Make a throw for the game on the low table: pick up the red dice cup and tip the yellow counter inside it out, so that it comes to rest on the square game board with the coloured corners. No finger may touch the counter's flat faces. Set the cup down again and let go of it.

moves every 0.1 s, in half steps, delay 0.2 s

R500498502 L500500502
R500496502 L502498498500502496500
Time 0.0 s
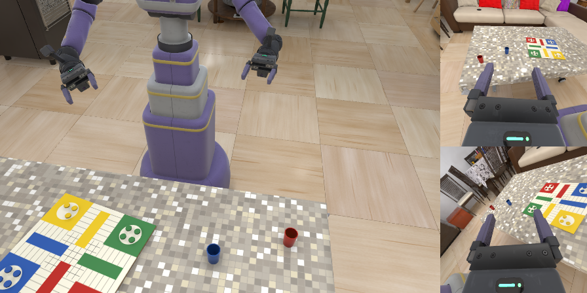C543 R408623431548513413417537459068e398582514 L528622453465516408407504536068e512578524

R500492502 L501494490497506486500
R498484502 L504488476494514472500
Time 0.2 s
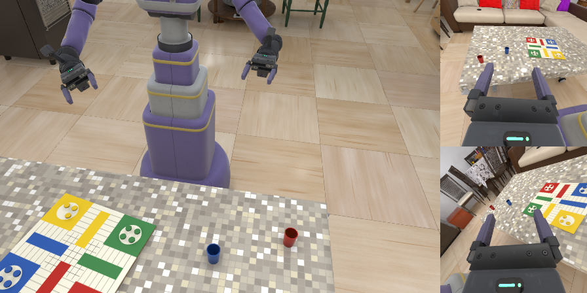C543 R408623431548513413417537459068e398582514 L528622453465517408407505536068e512578524

R494476502 L509480459489522455500
R492468503 L512474443486526441500
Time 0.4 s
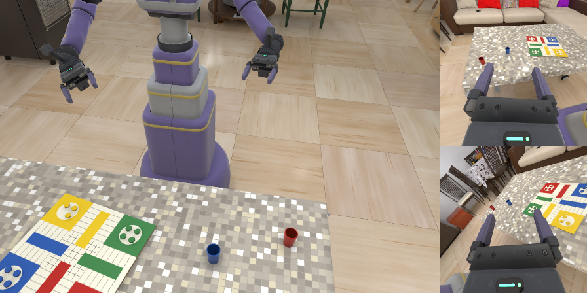C543 R408621431548513413417537459068e397581515 L528621450462519409410515541068e514578523

R492460503 L515468431481530431500
R492454503 L518464422479532425500
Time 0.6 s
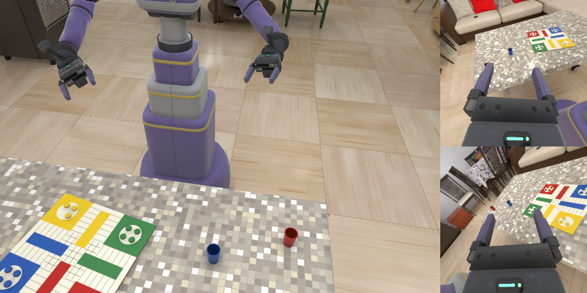C543 R407618431548513413416537459068e396580517 L530618444457523412420537548068e518578521

R490450503 L520464420476532424500
R488446503 L520462418475532426500
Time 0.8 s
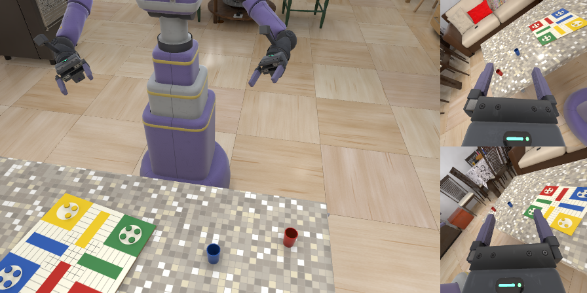C543 R406613431548513413416537459068e393578520 L532614435454529416441561553068e523579516

R488442505 L522462416475532426500
R490440505 L524460414476530424500
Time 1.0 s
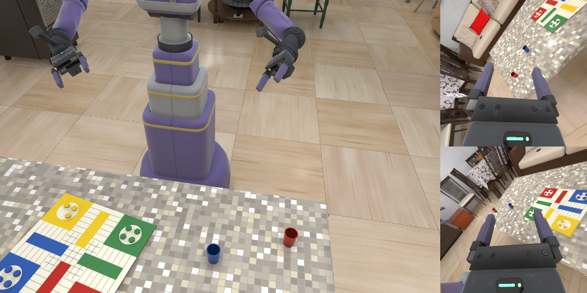C543 R405607432548513413416537459068e390576522 L534610426453534419468579552068e528578510

R488438503 L524460412476528424500
R488438503 L524460412476526424500
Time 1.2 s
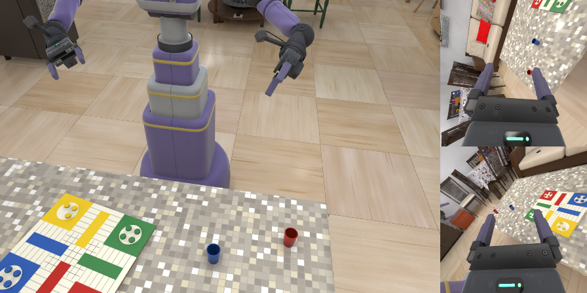C543 R404601432548513413416537459068e386573524 L537606416454541421498588547068e533577503

R488440505 L524460414478526421500
R486442505 L524462414482526419500
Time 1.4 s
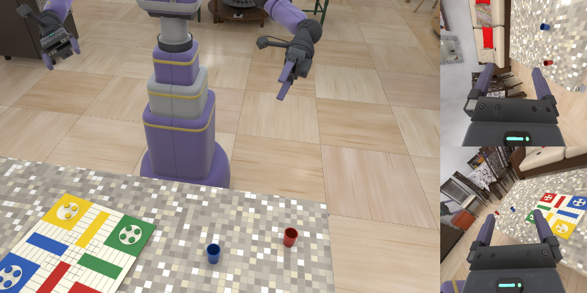C543 R402594432548513413416537459068e382569526 L539602406459547422529588537068e537575495

R486444505 L526462416486524419500
R488448503 L526464420492522418500
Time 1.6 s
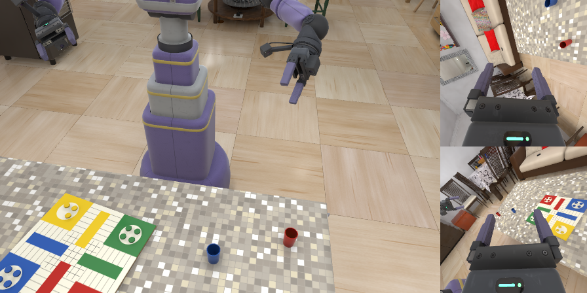C543 R401588432548513413416537459068e379565527 L542598396466553422558577527068e540571487

R490452503 L525466426498520418500
R492460503 L523470436502518424500
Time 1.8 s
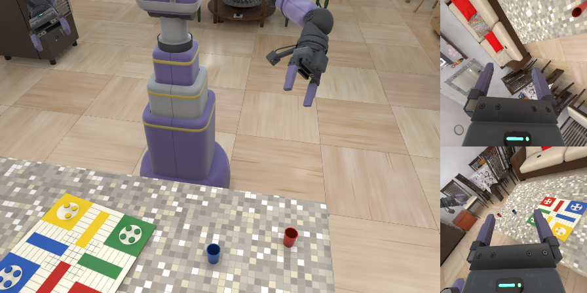C543 R400582432548513413416537459068e376561528 L545594387477559423581556519068e542567478

R494466504 L520476450509514431500
R496474504 L516482467510510447500
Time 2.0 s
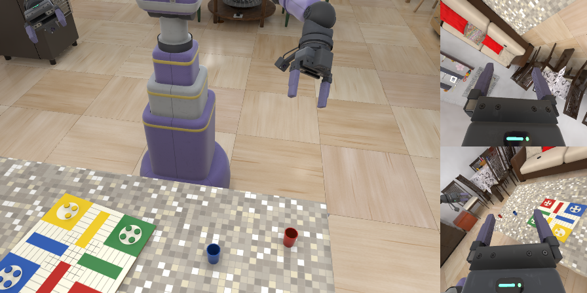C543 R399578432548513413416537459068e375559528 L547592381487564424592536514068e542564474

R496484504 L509488481508506465500
R498490504 L504494494505502484500
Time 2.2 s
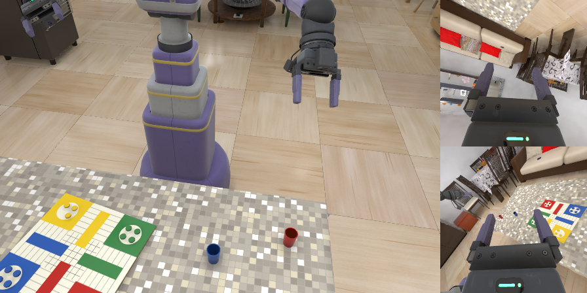C543 R398575433548513413416537459068e373556529 L550589375501569427599508509068e541559465

L500498500504500494500
hold
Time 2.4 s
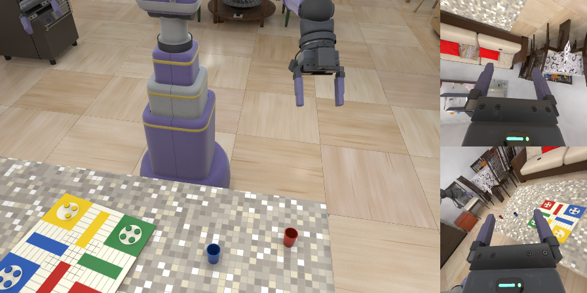C543 R398574433548513413417537459068e372555529 L550588374506570429600500508068e541558464

hold
hold
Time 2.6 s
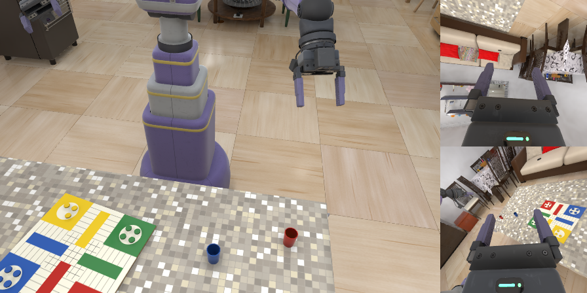C543 R398574433548513413417537459068e372555529 L550588374506571429600500508068e540558463

hold
L498498504
R498498504 L498498506
hold
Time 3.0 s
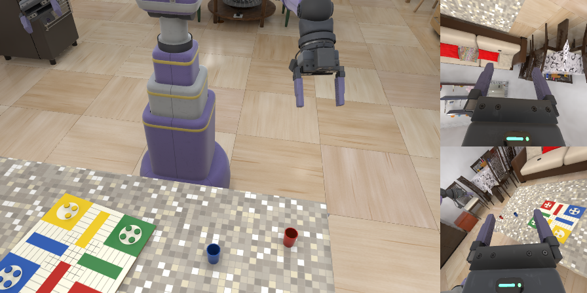C543 R398574433548513413417537459068e372556529 L550588374506571429600500508068e540558463

hold
hold
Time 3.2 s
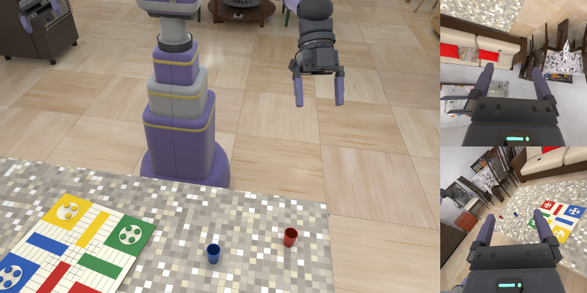C543 R398574433548513413417537459068e372555529 L550588374506571429600500508068e540558464

hold
R498506504e498508496 L498504504e498508498
R498514504e500518496 L498514504e498518498
R500522502e500526496 L500522502e498524496
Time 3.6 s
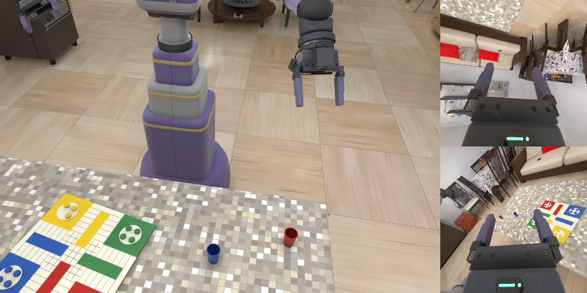C543 R398574433548513413417537459068e373556529 L550588374506571429600500508068e541559464

R500528502e502532496 L500526502e498530496
R500534502e502538496 L500532502e498538496
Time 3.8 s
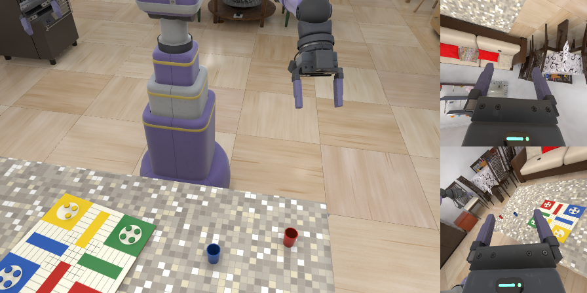C543 R398576433548513413417537459068e373559529 L550591374506571429600500509068e541561464

R500540502e502544496 L498540502e498544496
R500546502e504548496 L498548504e498546496
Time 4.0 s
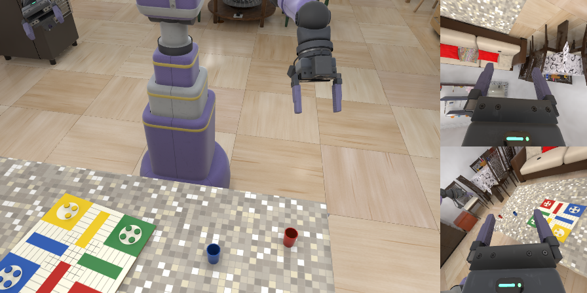C543 R398579433548513413417537459068e373561529 L550593374506571429600500509068e541563464

R500548504e506548498 L500550504e498544496
R500546504e504546498 L500546502e498542496
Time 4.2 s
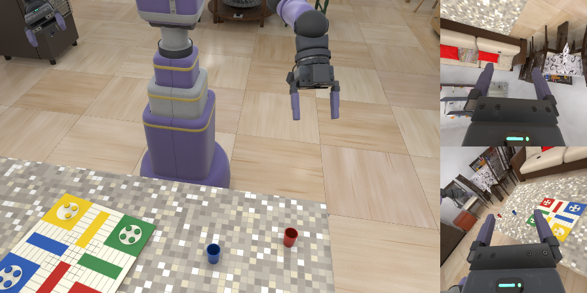C543 R398585433548513413417537459068e374568529 L550600374506571429600500508068e541571464

R498540502e502542496 L500538502e500542496
R498536502e500542496 L500536502e500542496
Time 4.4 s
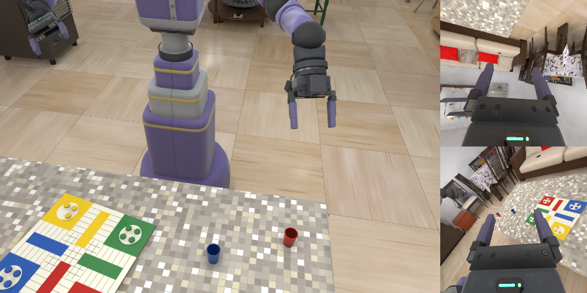C543 R398590433548513413417537459068e375574529 L550605374506571430600500508068e541575464

R500538502e500542496 L498538502e500542496
R500540502e500542496 L498540504e500544496
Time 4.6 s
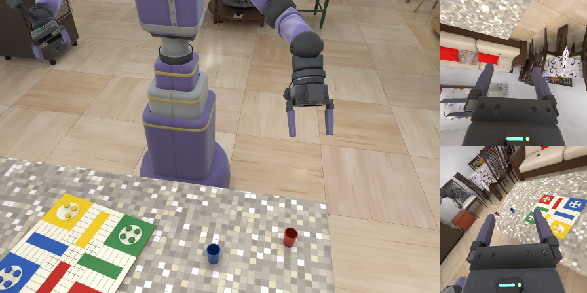C543 R398594433548513413417537459068e375576529 L550609374506571430600500509068e541578464

R500540502e502542496 L500540504e500544496
R500538502e502542496 L500538502e500542496
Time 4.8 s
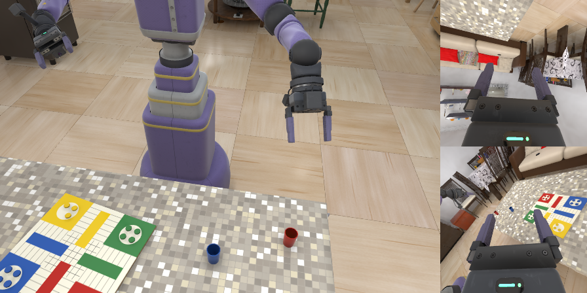C543 R398598433548513413417537459068e375580529 L550613374506571429600500508068e541582464

R500540502e502542496 L500540502e500542496
R500540504e502542496 L500538504e500542496
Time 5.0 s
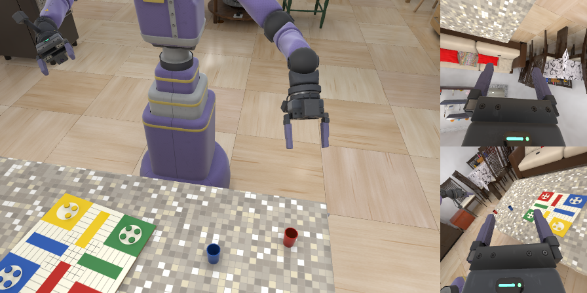C543 R398604433548513413417537459068e375587529 L550619374506571429600500508068e542590464

R500538504e500540498 L500536502e502540496
R498540502e500542496 L500540502e502542494
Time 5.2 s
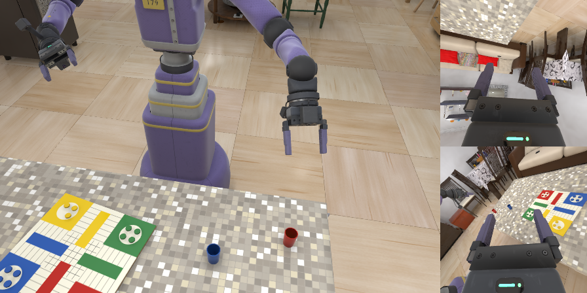C543 R398609433548513413417537459068e376592529 L550624374506571430600500509068e542594464

R498540502e502544496 L498540502e500544496
R500538502e502542496 L498536502500500500500e500542496
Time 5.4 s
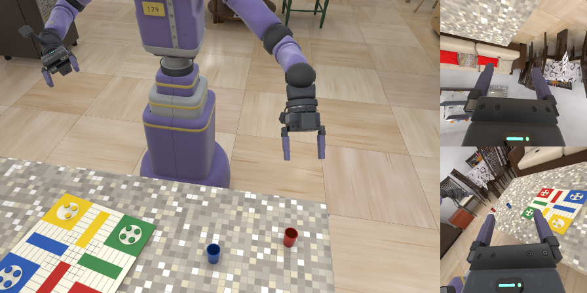C543 R398613433548513413417537459068e376597529 L550628374506571429600500509068e542599464

R500538502e500540496 L500536504e502540496
R500540502502500500500e502542496 L500542504e500542496
